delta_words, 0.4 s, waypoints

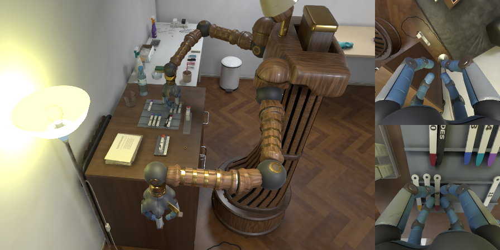R -110 1182 1522, 0 100 -1, -63 1 78, 26, tips 0 -22 179, 23 0 179, 0 23 179, -23 0 179. L -108 1044 601, 0 100 0, 3 0 -100, 33, tips 0 26 179, 26 0 179, 0 -26 178, -27 0 179. Base. Camera 2062, 0 67 74, 100 0 0

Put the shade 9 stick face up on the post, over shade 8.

R right 2 down 6 tipaway 1 cw 1 close 9t500505500i495500500m500495500r505499500 L right 0 cw 1 close 1t500499499i500499500m500500500r500500500 B500500500
